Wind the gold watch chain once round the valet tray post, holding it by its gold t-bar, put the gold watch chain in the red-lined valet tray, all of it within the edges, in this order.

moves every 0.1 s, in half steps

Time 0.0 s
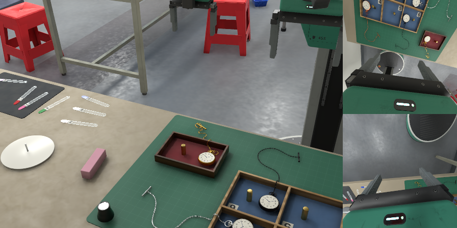C535 R511612521501600500592499461110e513528609 L561589421501600501408501540110e653548421

R502498500500500500460 L504498501
R505502491500494500460
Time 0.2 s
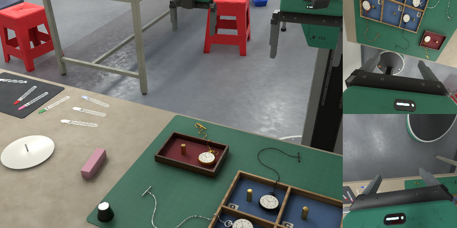C535 R511612520501600500592499461098e513528609 L561589420501600501408501540110e653548421

R507508475500484500460
R508518455500474500460
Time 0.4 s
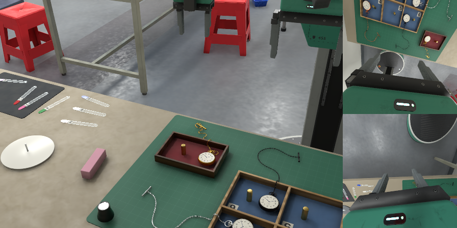C535 R512614517501600500595499468059e510529606 L561589421501600501408501539110e653548421

R510524439500468500476
R513528429498466500500
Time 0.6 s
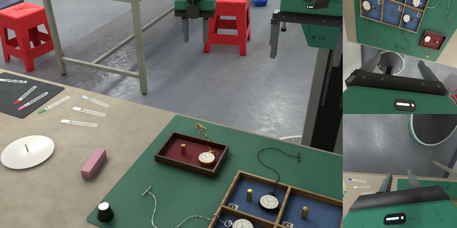C535 R512617510501600501598499480045e503532599 L561589420501600501408501540110e653548421

R514528425498464502500
R514528423498462502500
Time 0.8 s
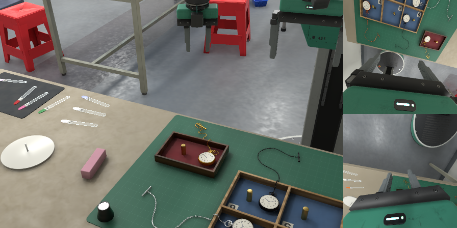C535 R513619504501600501599499490045e496536590 L561589420501600500408501540110e653548421

R515530419498460500500 L504498503
R515532417498458500500
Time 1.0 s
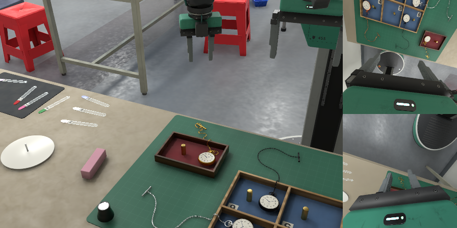C535 R515624493501600501600499508045e492536579 L561589421501600500408501540110e653548421

R513532415498456502500e480496389
R516534411498454502500e487498385
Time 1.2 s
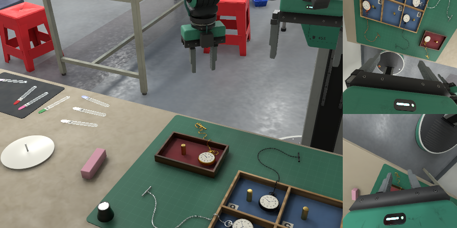C535 R516627483500600500597500525045e490535568 L561589420501600500408501539110e653548421

R516540411498454500500
R515544415498456500500
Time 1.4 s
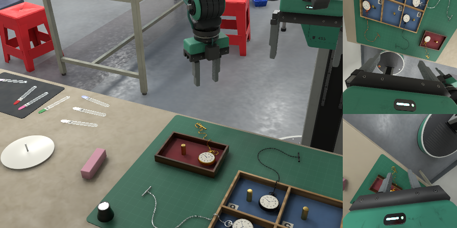C535 R517632474500600501591499540045e490535555 L561590420501600501408501539110e653548421

R515550419498458500500
R514556425498462500500
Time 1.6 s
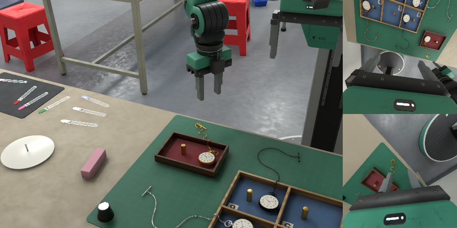C535 R518636468500600501586499551045e490535543 L561589420501600501408501539110e653548421

R510558439498466502500
R508554453498472502500
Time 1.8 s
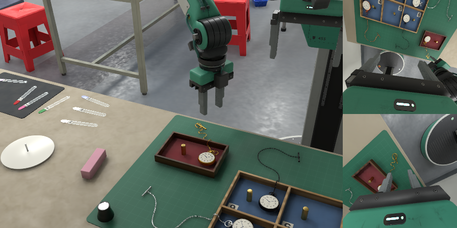C535 R519645459500600501578500563045e491538534 L561590420501600501408501539110e653548421

R506544467498482500500
R505532478498490500500
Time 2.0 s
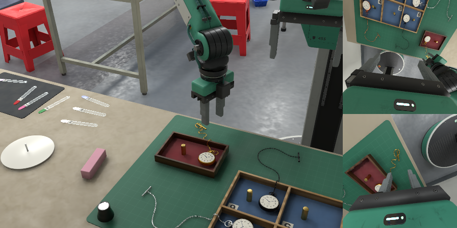C535 R520649456501600500574499567045e491540528 L561589420501600501408501539110e653548421

R503516490
hold
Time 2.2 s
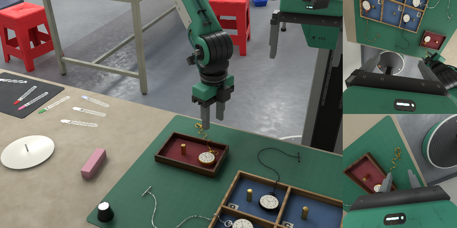C535 R520651455500600500573500568045e491541526 L561589421501600501408501540110e653548421

R502498500
hold
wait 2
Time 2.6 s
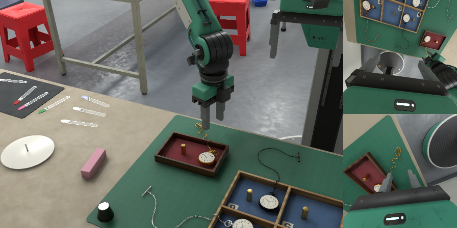C535 R520651455500600500573500568045e491541526 L561589420501600501408501539110e653548421

R504496503
hold
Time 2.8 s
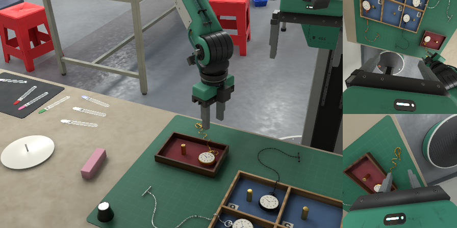C535 R520650455500600500573500568045e491541526 L561589420501600501408501540110e653548421

R504496503
hold
hold
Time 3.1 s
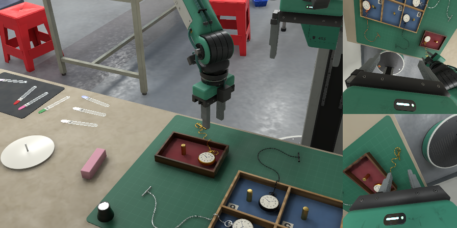C535 R520650455500600500573500568045e491541526 L561589421501600501408501540110e653548421

R493518521500478500469
R485538538500460500500
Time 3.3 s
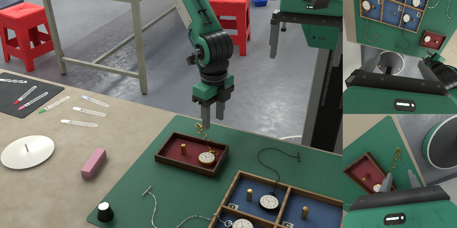C535 R520651456500600500572500569045e490542527 L561589421501600501408501540110e653548421

R488542531500470500500
R497534510
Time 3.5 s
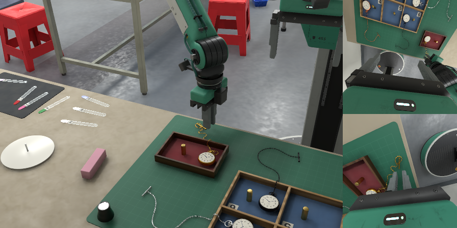C535 R518657461501600500559500580014e489545529 L561589421501600500408501540110e653548421

R502524500500498502500
R504514501
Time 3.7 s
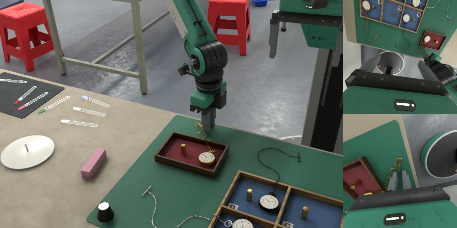C535 R518659461501600500559500581014e488546527 L561589421501600501408501540110e653548421

R504506503
R502504502
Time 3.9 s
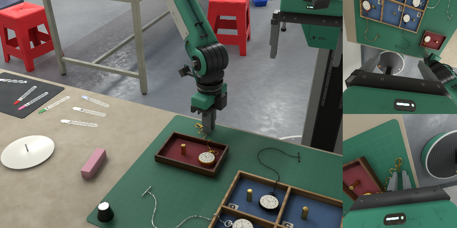C535 R518661461500600500559500581014e489546527 L561589420501600501408501539110e653548421

R496504503
R491504507
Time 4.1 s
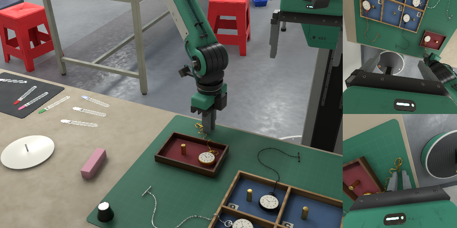C535 R518661461500600500559500581014e488547527 L561589421501600501408501540110e653548421

R489504511
R486504512500500500486
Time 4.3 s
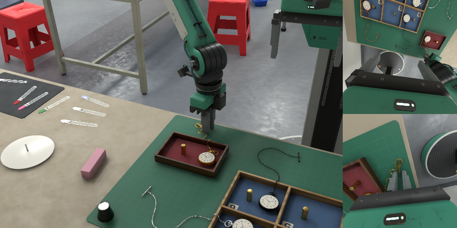C535 R517661461501600499559500581014e488547528 L561589420501600501408500539110e653548421

hold
hold
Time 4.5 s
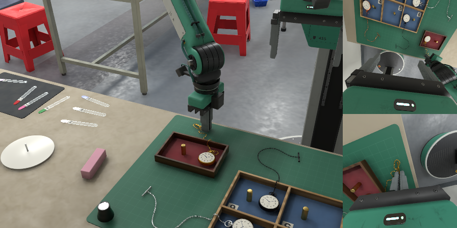C535 R516661462501600499559500581003e487547529 L561589421501600501408501540110e653548421

R497504504502500502500 L502498500
hold
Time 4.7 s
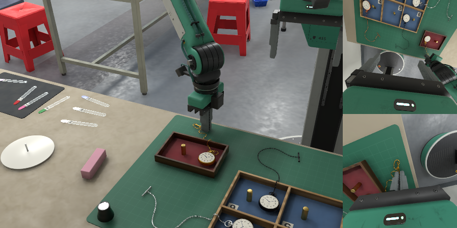C535 R516661462501600499559500581003e487547529 L561589421501600501408501540110e653548421

hold
R497490504
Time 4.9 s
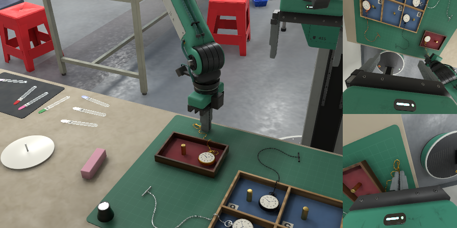C535 R516661462501600500559500581003e488547529 L561589421501600501408501540110e653548421

R498474502
R501450496500498500500
